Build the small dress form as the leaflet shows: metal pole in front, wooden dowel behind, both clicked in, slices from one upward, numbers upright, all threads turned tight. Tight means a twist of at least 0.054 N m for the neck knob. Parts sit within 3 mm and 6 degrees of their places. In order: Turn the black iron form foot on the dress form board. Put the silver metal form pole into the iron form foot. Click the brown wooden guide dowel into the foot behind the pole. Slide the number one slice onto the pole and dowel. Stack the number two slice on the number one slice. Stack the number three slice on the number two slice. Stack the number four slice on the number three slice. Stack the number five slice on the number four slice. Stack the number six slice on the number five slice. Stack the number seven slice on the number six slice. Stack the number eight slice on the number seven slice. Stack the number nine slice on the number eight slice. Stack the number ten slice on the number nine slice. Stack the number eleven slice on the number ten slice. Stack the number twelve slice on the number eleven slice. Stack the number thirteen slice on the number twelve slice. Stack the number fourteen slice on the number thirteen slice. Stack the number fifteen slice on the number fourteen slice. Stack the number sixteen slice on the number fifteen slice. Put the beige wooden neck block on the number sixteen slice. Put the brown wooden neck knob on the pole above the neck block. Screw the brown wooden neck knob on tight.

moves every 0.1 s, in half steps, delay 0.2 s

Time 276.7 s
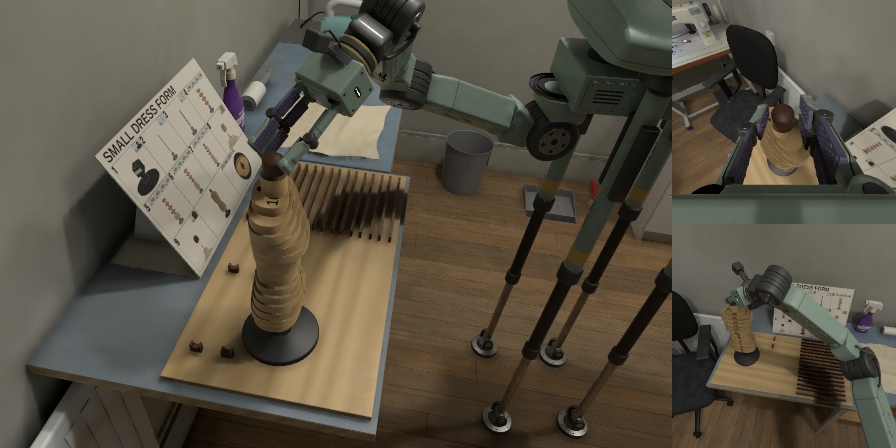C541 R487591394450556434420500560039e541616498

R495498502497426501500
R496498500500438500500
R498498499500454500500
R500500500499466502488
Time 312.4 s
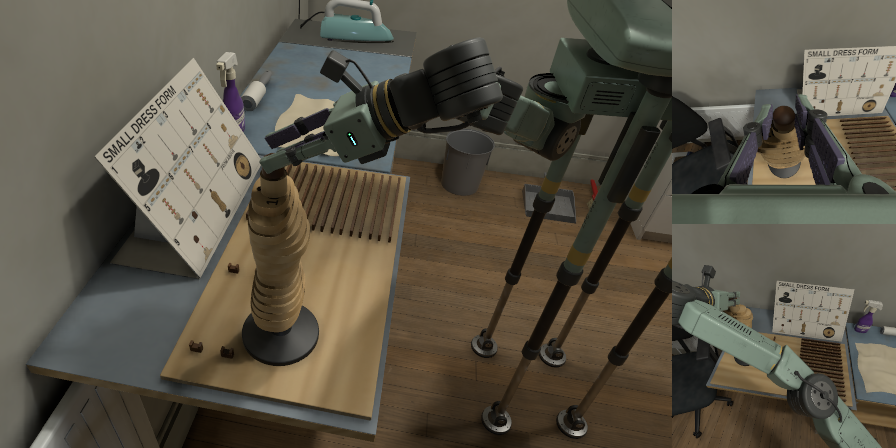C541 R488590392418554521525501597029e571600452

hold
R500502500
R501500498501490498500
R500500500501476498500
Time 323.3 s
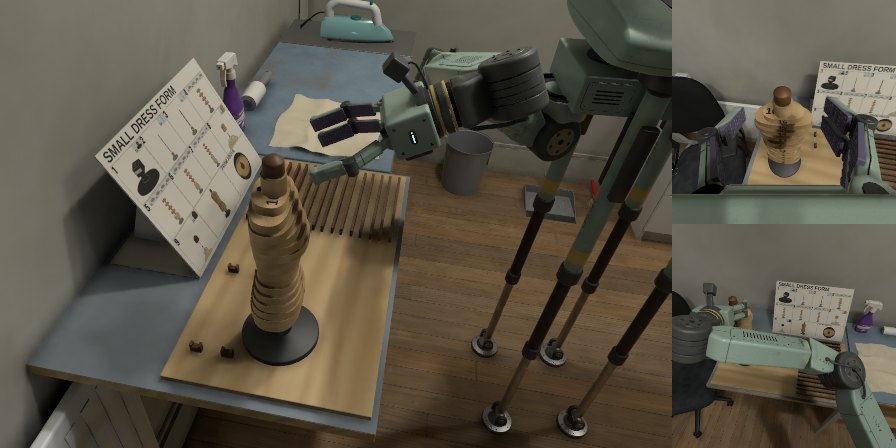C541 R503590393408539496497502600096e552600481

R513504505500486509500
R508502502500492504500
hold
hold
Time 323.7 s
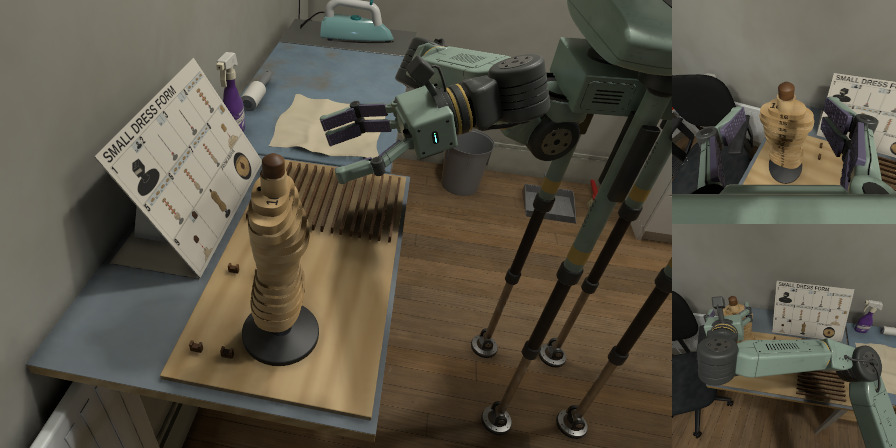C541 R507590395406531483482501598096e549602489

hold
hold
hold
hold
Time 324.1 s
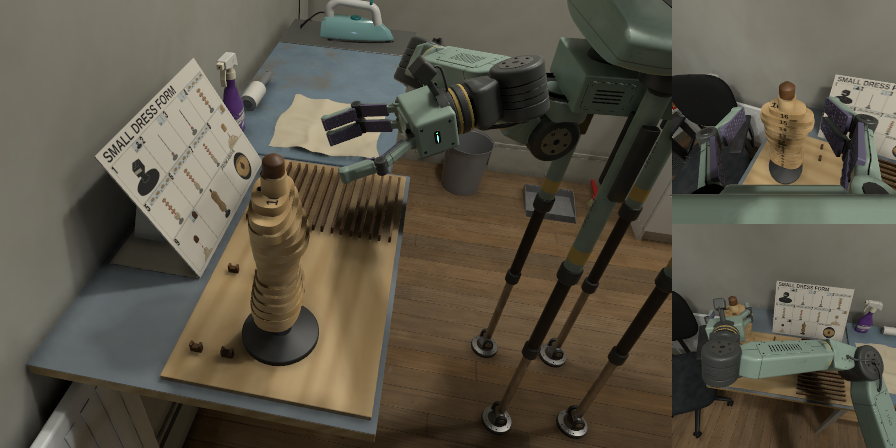C541 R507590395407531482482501598096e549602489

hold
hold
hold
hold
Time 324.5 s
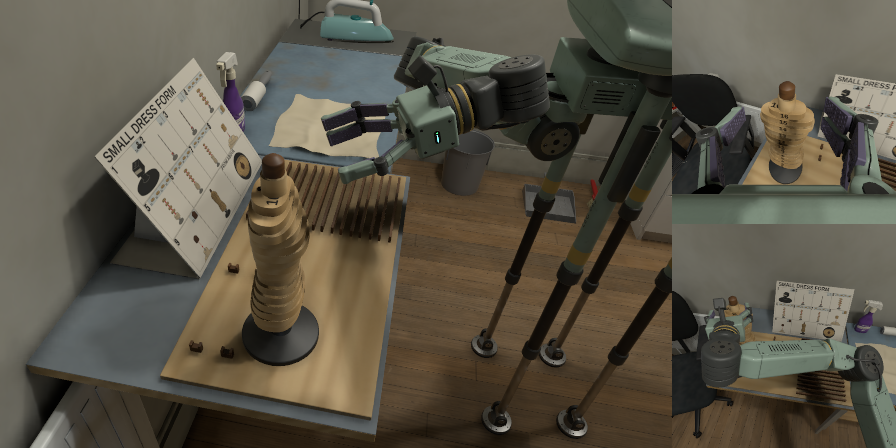C541 R507590395407531482482501598096e549602489

hold
hold
hold
hold
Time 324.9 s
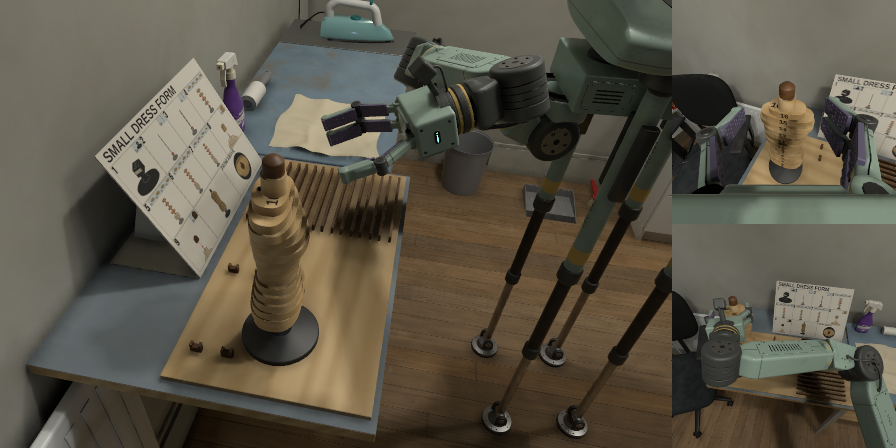C541 R507590395407531482482501598096e549602489

done
